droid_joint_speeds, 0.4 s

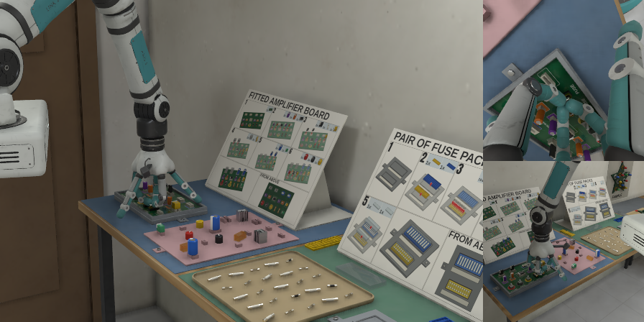R joints -48 53 102 1 25 -62, 405 384 20, 0 0 -100, -33 95 1, 3, tips 0 -8 132, 104 -34 137, 7 8 133, -7 8 133, -107 -35 134. Torso joints 761. Base. Camera 214 -1444 650, 21 94 -27, 98 -22 0

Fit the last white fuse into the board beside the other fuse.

[0.00, 0.00, 0.00, 0.00, 0.00, 0.00, 0.96, 0.000, -0.008, 0.003, -0.010, 0.002, 0.006, 0.005, 0.006, 0.003, -0.006, 0.006, 0.003, 0.000, 0.000, 0.000, 0.000, 0.000, 0.000, 0.000]
